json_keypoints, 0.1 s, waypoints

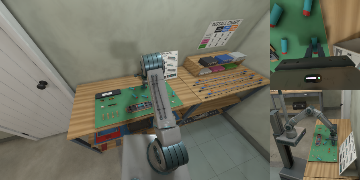R 642 45 45, 0 0 -100, 100 5 0, 17. Base. Camera 2 149 720, 66 -1 -75, -2 -100 0
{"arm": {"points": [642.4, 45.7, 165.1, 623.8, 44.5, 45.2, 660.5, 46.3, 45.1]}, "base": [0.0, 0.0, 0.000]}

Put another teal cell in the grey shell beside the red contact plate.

{"arm": {"points": [637.5, 47.9, 178.0, 627.5, 45.5, 58.0, 647.1, 49.8, 58.0]}}
